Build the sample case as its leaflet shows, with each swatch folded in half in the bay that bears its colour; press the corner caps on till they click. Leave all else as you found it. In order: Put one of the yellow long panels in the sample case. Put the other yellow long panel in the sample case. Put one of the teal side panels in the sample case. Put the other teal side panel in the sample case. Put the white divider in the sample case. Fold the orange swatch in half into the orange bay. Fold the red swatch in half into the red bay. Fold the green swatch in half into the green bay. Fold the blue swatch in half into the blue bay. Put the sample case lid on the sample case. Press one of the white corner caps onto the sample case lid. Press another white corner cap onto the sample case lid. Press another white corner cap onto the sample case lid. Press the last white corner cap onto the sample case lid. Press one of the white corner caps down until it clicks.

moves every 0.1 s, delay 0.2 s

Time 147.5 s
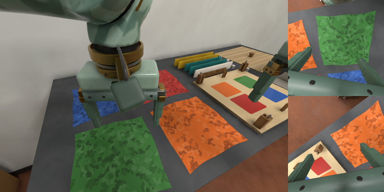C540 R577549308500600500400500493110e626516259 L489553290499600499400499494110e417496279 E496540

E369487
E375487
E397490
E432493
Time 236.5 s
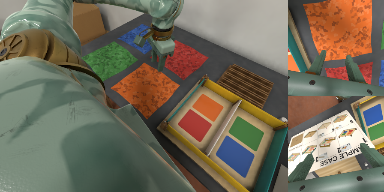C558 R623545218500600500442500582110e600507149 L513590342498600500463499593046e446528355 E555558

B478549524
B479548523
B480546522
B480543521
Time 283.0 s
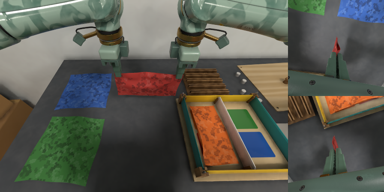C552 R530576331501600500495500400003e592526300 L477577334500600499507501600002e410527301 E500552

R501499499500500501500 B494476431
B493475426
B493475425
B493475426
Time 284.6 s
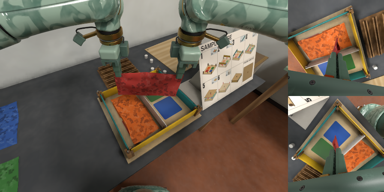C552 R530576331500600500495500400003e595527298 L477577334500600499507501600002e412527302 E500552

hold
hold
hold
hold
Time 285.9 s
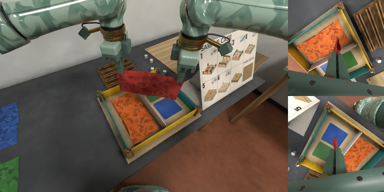C552 R530576326500600500476500403003e596525297 L479577340500600499526501596002e416529304 E500552

R497500488500513500500 L507500512500514500500
R496500489500513500500 L507501511501514500500
R496500489500514500500 L508500511501513500500
R495500489500514500500 L508500512500513500500
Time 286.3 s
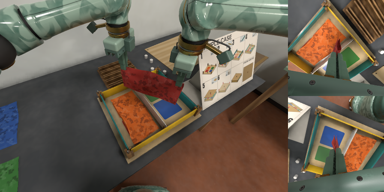C552 R529576322501600500457501410003e597522296 L482578345499600499545501589003e421531305 E500552

R495500490500513500500 L509500511500513500500
R494500490499513501500 L509500511501514500500
R493500490499513501500 L509500510501514500500
R493500491500513500500 L510500510500514500500
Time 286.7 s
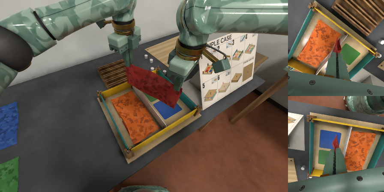C552 R527577318501600501439501420003e596519296 L485578350499600499562501578003e428533307 E500552

R493500492500514500500 L511500509500513500500
R493500492500514500500 L511500509501513500500
R493500492500512500500 L510500508501512500500
R493499494500510500500 L509500506500511500500
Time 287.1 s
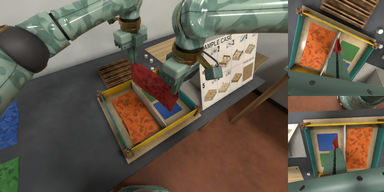C552 R524577314500600500424500435003e594516296 L490578354499600499577501564003e436535307 E500552

R494499496500508500500 L508500504500508500500
R496500497500506500500 L506500503501506500500
hold
hold
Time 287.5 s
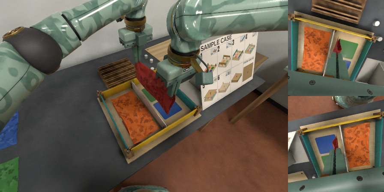C552 R521577312500600500416500446003e592513296 L494578357499600499585501552003e443536307 E500552

hold
hold
hold
hold
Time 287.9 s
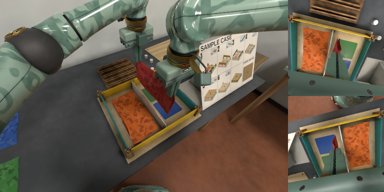C552 R521577312500600500415500447003e591513296 L494578357499600500586501551003e443536307 E500552

hold
hold
hold
hold
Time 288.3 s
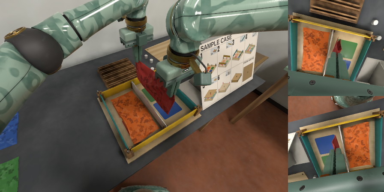C552 R521577312500600500415500447003e591513296 L494578357499600500586501551003e443536307 E500552

hold
R500503499 L500502500
R500507499500501500500 L500506500
R501512499500501501500 L501511500500500499500
R501515499 L500514500
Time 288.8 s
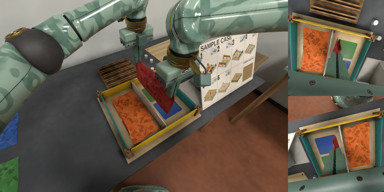C552 R521578312500600500415500447003e591513296 L494579358499600500586501551003e443536307 E500552

R501516499 L500516499
R500517499 L499517499
R499518499 L499518499
R498518498 L498517498
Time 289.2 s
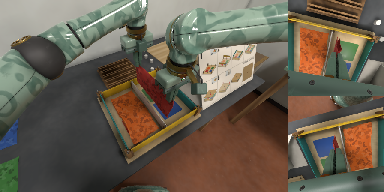C552 R521585311499600500415499448003e592517297 L494586357500600500586500551003e443540307 E500552

R494514496 L494515496500500499500
R490511493501500499500 L490511494501500499500
R487508491501500498500e485505507 L487508491501500498500
R486506491501500498500 L486505490501500498500
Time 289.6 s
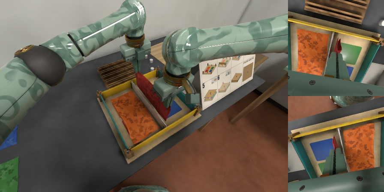C552 R520592310499600500415500448003e591522299 L492593356501600500586499551003e440545307 E500552

R486505491502500498500 L486505491501500498500
R486505491 L486505491501500498500
R486507490501500498500 L486507491501500498500
R486508491501500498500 L487508491501500498500
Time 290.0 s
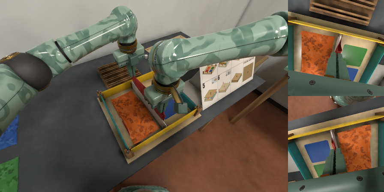C552 R514595307503600502415504447003e584523302 L487595353504600502586496551003e430548306 E500552

R487509492502500498500 L488509492501500498500
R488510492502500498500 L488511492501500498500
R489511492501500498500 L488511493501501498500
R488511493501500498500 L488511493501500497500
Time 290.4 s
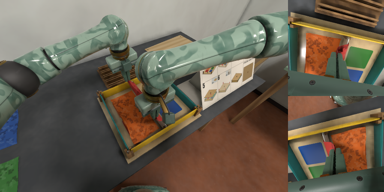C552 R508598303506600504415507448003e576523304 L481599349507600504586492551003e421552304 E500552

R488511493502500498500 L489511493502500497500
R489511492502500498500 L489512492502500498500
R490512492501500498500 L490512492501500498500
R490512493501500498500 L490512493501500498500
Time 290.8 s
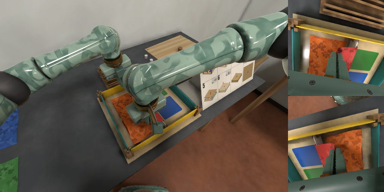C552 R503604300509599506415511448003e567525306 L476604346511599506586488550003e413557300 E500552

R490513494502500498500 L490513494501500498500
R490513493502500497500 L490512494502500497500
R490512493502500497500 L490512494502500497500
R490512493 L490513493502500498500
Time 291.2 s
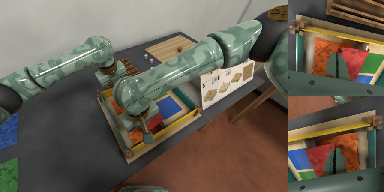C552 R499609297513599508416515448003e559527306 L472610344514599507585484550003e407561296 E500552

R490512493501500498500 L490513493501500498500
R490512493502500497500 L490512493501500497500
R489512493502500497500 L489512493502500497500
R490512493502500498500 L490512493502500498500
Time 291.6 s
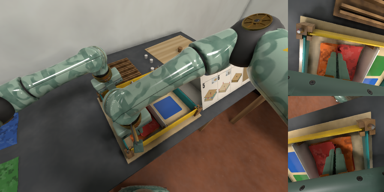C552 R495615295517598510417520448003e550530306 L467615341518598510584480550003e401566291 E500552

R491511494501500498500 L491511494502500498500
R493510495501500499500e487511497 L493510495501500498500
R494508496501500499500 L495509496
R496506497 L496506498501500499500
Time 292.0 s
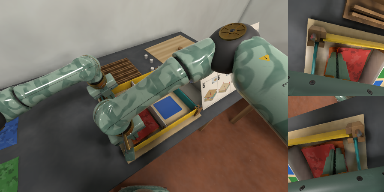C552 R491620292520597512417524449003e542533305 L463621338521597512583475550003e396569286 E500552

L498503498
hold
hold
hold
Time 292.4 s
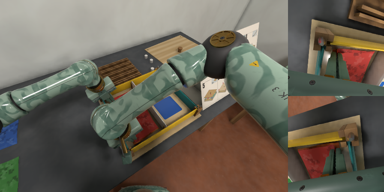C552 R489622292521597513418525449003e539536304 L462623338523597513583474549003e394571283 E500552

hold
R500500499
hold
hold
R500499500500500499513 L500500500500500500513
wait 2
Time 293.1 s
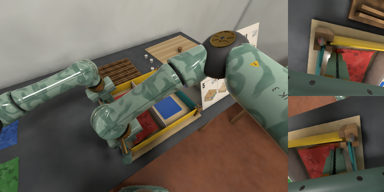C552 R489622292521597513417524449003e539536304 L462623338523597513583474549003e394571283 E500552

R500500499 L500499499
hold
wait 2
R499495499500500501500 L499495499
R498489499 L497489498499500501500
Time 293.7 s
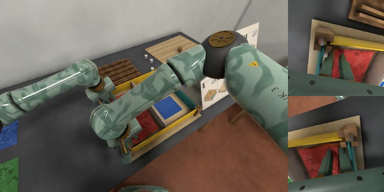C552 R489622292522597513418525449016e539536304 L462623338523597513583474549016e394571283 E500552

R496482498500500501500 L496482497499501502500
R496478498499500502503 L496477497499501503503
R497474498497500505500 L497474498497500505500
R498473499496500507505 L499474498495500507507
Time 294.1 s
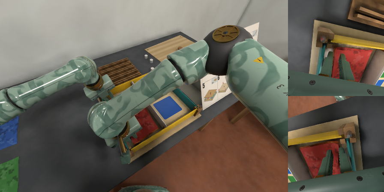C552 R488618291520597513417524449016e539533304 L461619337521597512584475549016e393568284 E500552

R500473500495500508500 L501473499495500508500
R501474500495500509515 L501473500495500509515
R502476501495500508500e526496503 L502475501495500508500
R503479501495500507508e523499502 L503478501495500507507
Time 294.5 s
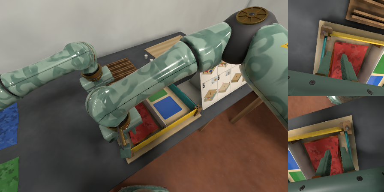C552 R487607291511599508416514448024e546527305 L460608336512599507586486550024e395560290 E500552

R503484501496500505500e518498501 L503484501496500506500
R502489501498500504500e512498500 L502488500498500504500
R501494500e506499500 L501493500499500502500
Re501500500
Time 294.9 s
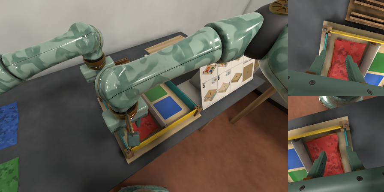C552 R488598291501600501415501447047e556525306 L461599337501600500586499550046e400551296 E500552

hold
hold
hold
B498502503
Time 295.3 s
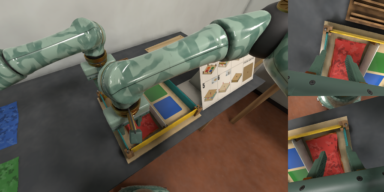C552 R488597291499600501415499447047e558525306 L461597337499600499586501550046e401549297 E500552

L500500499 B495507507
R499499499 B492512512
B488517518
B485521523
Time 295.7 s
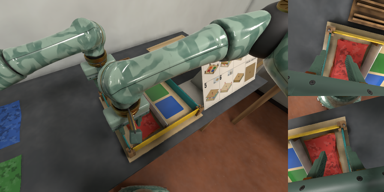C552 R488597291499600500415499447047e558525306 L461597337499600499586501550046e402549297 E500552

B482525527
B479529531
B476532535
B474535538
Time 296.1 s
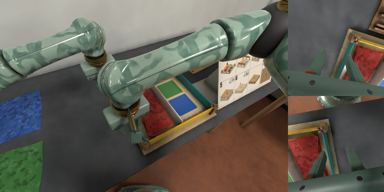C552 R488596291499600500415499447047e560524306 L461597337499600499586501550046e404549299 E500552

B472538541
B470540543
B469541545
B469542545
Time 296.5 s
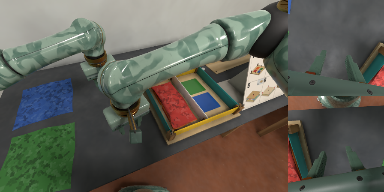C552 R488596291499600500415499448047e562524306 L461597337499600499586501550046e405549300 E500552

B468542546
B468542545
B469541544
B470540543
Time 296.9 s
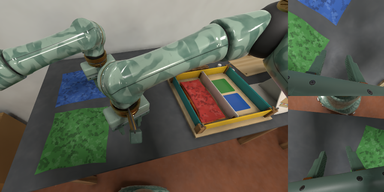C552 R488597291499600500415499448047e562524306 L461597337500600499586501550046e405549300 E500552

B472538541
B474535539
B476532535
B479529531
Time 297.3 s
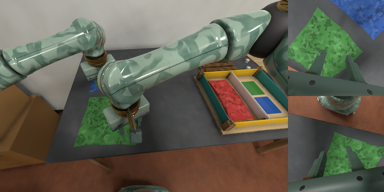C552 R488596291499600501415500448047e561525307 L461597337500600500586501550046e405549300 E500552

B482526527
B485521523
B488517518
B491512513
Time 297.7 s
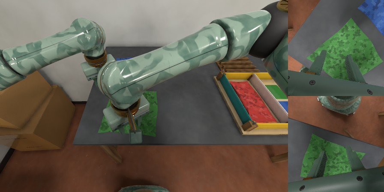C552 R488596291499600501415500448047e560525306 L461597337500600500586501550046e404549299 E500552

B495507508
hold
hold
hold
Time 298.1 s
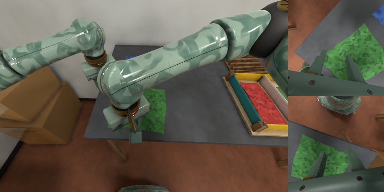C552 R488596291499600501415500448047e558525306 L461597337500600500586500550046e402550297 E500552

hold
hold
hold
hold
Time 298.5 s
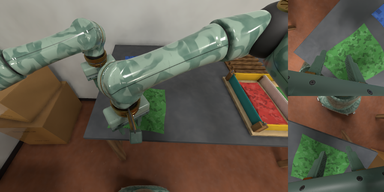C552 R488596291499600501415499448047e558525306 L461597337499600499586501550046e401549297 E500552

R505501504500497500500 L501501499500497500500
R510502509500492500500 L503502498500492500500
R516504516500488500500 L505504497500488500500
R520506520500485499500 L506505496500485500500
R523507523500483499500 L506506496500483500500
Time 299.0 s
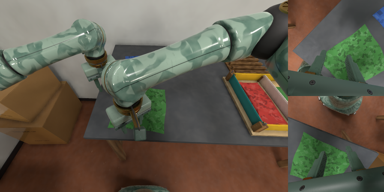C552 R490597293499600500418499443047e561526306 L462598337500600499583501555046e402549297 E500552

R524507524500482500500 L506507496500482500500
R524507524501482500500 L506507496500481500500
R524507524501481499500 L506506495500481500500
R524506524500481499500 L506506495500482500500
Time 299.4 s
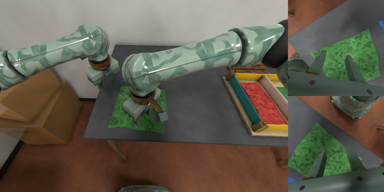C552 R499600303499600500434499425047e571532306 L464601335499600499568501574046e403549297 E500552

R524506524500482499500 L506507496500482500500
R524507524500482499500 L507507496500482500500
R524507524501481499500 L506507496500481500500
R524508523501481500500 L505507497500481500500
